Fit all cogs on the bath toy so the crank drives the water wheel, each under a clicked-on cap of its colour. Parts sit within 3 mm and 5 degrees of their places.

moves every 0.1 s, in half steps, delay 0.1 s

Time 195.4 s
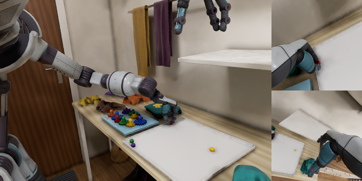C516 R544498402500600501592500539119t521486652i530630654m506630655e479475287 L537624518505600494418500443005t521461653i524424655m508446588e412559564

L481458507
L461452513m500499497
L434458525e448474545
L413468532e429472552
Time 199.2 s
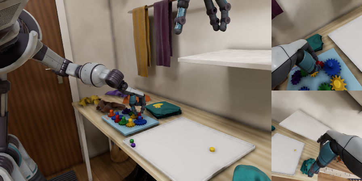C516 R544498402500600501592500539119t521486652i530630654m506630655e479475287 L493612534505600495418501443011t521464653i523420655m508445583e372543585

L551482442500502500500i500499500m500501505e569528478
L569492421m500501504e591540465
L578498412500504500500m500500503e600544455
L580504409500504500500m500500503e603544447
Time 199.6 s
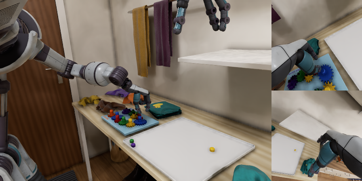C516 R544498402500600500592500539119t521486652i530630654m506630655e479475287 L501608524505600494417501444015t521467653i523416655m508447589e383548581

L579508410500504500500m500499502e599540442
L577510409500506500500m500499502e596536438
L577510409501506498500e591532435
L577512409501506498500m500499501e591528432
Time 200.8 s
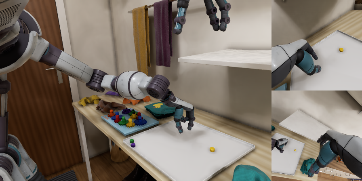C516 R544498402500600500592500539119t521486652i530630654m506630655e479475287 L550614469503600494412500453015t521467653i523417655m509446593e439562539

L577510414499504497500e564492408
L568514420e553490413
L558514435
L540518456499502497500
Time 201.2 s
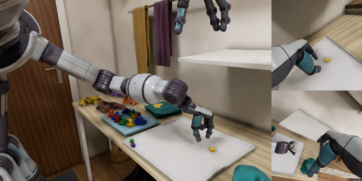C516 R544498402500600500592500539119t521486652i530630654m506630655e479475287 L565616451503600494410500456015t521467653i523417655m509446593e452560520

L521518478
L507512493
hold
hold
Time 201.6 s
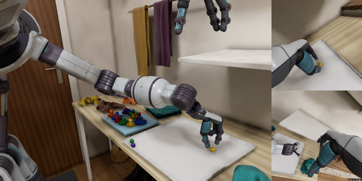C516 R544499401500600500592500539119t521486652i530630654m506630655e479475287 L571619445504600494410501457015t521467653i523417655m509446593e456560511

hold
L499502502
L501506503
L501510503
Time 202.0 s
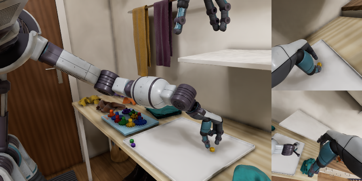C516 R544498402500600501592500539119t521486652i530630654m506630655e479475287 L571619445504600494410501457015t521467653i523417655m509446593e455560512

L499512502
L499512502
L500510500
L500510500
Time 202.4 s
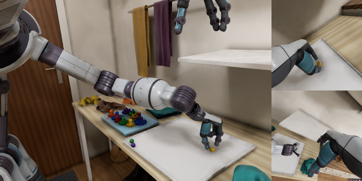C516 R544498402500600501592500539119t521486652i530630654m506630655e479475287 L571621445504600494410501457015t521467653i523417655m509446593e455561511

L499512497
L500512500
L500512500
L499510502
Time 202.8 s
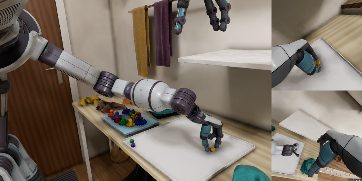C516 R544498402500600501592500539119t521486652i530630654m506630655e479475287 L571624445504600494410501457015t521467653i523417655m509446593e455562511

L500512500
L500500500
hold
hold
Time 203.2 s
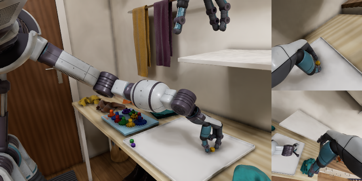C516 R544498402500600500592499539119t521486652i530630654m506630655e479475287 L571625445504600493410501457015t521467653i523417655m509446593e454562510

hold
hold
hold
Lt500498500i500502500
Lt500495500i500505500
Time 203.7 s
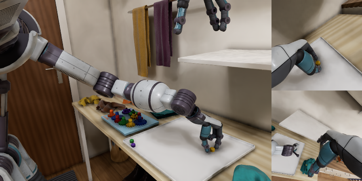C516 R544498402500600501592500539119t521486652i530630654m506630655e479475287 L571625445504600494410501457016t521467653i523417655m509446593e454562510

Lt500495500i500505500
Lt500495500i501505500
Lt500495500i501505500
Lt500497499i500504499m500500499
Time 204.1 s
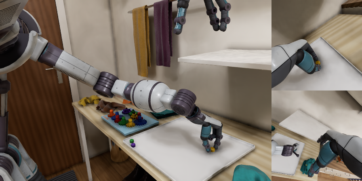C516 R544498402500600501592500539119t521486652i530630654m506630655e479475287 L571625445504600494410501457007t521462654i524422655m509446593e454562510

Lt500496498i500505498m500500496
L500498500
L500494500t501494499i501505499m500500496
L499480502m500500496
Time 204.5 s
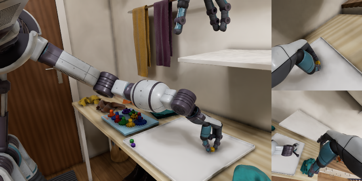C516 R544499402500600501592500539119t521486652i530630654m506630655e479475287 L571624445504600494410501457006t521461653i524424654m509446589e454562510

L497466505m500500496
L482454521
L463454540m500500497
L441468567e462500582
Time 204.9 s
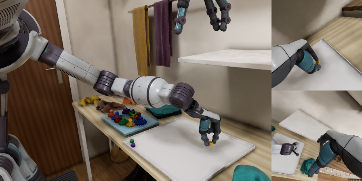C516 R544498401500600501592500539119t521486652i530630654m506630655e479475287 L569617448505600494410502457006t521461653i524424655m509446585e454561514

L428480582e447504594
L422490593e437506599
L419494590e430506595
L421492590e426500593
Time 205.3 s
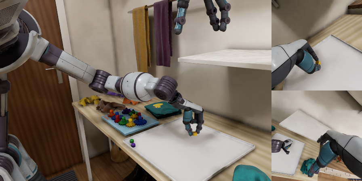C516 R544499402500600501592500539119t521486652i530630654m506630655e479475287 L554613464505600494410502457006t521461653i524424655m509445583e443562532

L421490590e424496589
L420494591e420492584
L420494591e417488582
L420492591e415482581
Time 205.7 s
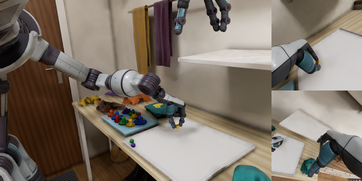C516 R544499402500600501592500539119t521486652i530630654m506630655e479475287 L538611482505600494410502457006t521461653i524424655m509445583e427562550

L419494590e411480576
L420492591e409474572
L421490590e408466570
L419494590
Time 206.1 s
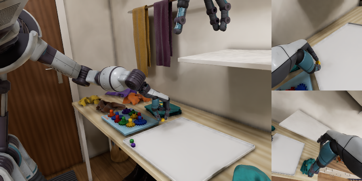C516 R544498402500600501592499539119t521486652i530630654m506630655e479475287 L522609501505600494410502457006t521461653i524424655m509445583e409558566

L421492590
L423490591
L421496590e402446554
L421498590e399440550
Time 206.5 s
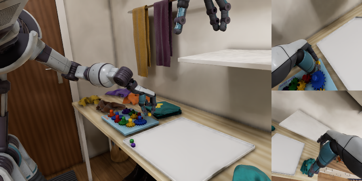C516 R544498402500600501592500539119t521486652i530630654m506630655e479475287 L506608519505600494410501457006t521461653i524424655m509445583e388550579

L422498588e401438544
L429500581e407442533
L437504569
L456506550
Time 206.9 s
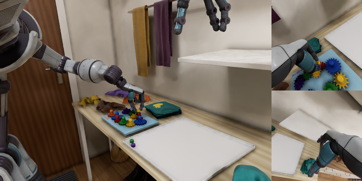C516 R544498402500600501592500539119t521486652i530630654m506630655e479475287 L490608536504600494410501457006t521461653i524424655m509445583e368538588

L473510530
L490508512
hold
hold
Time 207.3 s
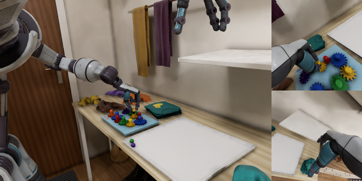C516 R544498402500600501592500539119t521486652i530630654m506630655e479475287 L485609542504600493410501457006t521461653i524424655m509445583e359533590

hold
L500500500
L500502500
L498506499
L498508499
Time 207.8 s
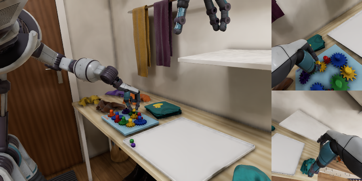C516 R544498402500600501592500539119t521486652i530630654m506630655e479475287 L485609542504600493410501457006t521461653i524424655m509445583e360533590

L498508499
L498508499
L498510499
L498512499
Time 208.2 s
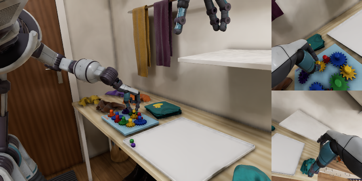C516 R544498402500600501592500539119t521486652i530630654m506630655e479475287 L485611542504600494410501457006t521461653i524424655m509445583e359534590

L500512500
L500512500t502494499
L500512500
L500508500
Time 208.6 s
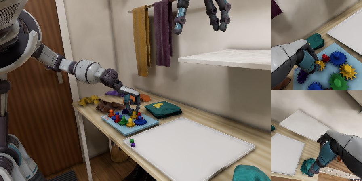C516 R544498402500600501592500539119t521486652i530630654m506630655e479475287 L485613542504600493410501457005t522460653i524424655m509445583e360535589

hold
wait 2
Lt501497499i500503499
L500502500t500499500i500501500
Lt500501500i500499500
